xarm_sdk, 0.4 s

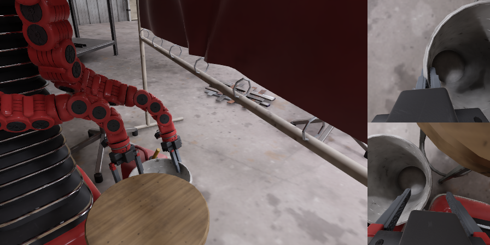R 280 275 368, 26 5 -96, 16 -99 -1, 80. L 261 505 299, 37 5 -93, 15 -99 1, 6. Camera 894 -14 978, -66 57 -48, 65 76 0
right.set_servo_cartesian([280.2, 274.7, 368.2, -179.6, -15.4, 8.9])
right.set_gripper_position(850)
left.set_servo_cartesian([260.6, 505.1, 299.0, 179.4, -22.0, 9.1])
left.set_gripper_position(67)

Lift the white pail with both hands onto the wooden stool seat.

right.set_servo_cartesian([287.3, 277.7, 323.8, -179.9, -16.4, 9.4])
left.set_servo_cartesian([261.1, 503.4, 298.9, 179.7, -22.3, 7.9])
left.set_gripper_position(0)
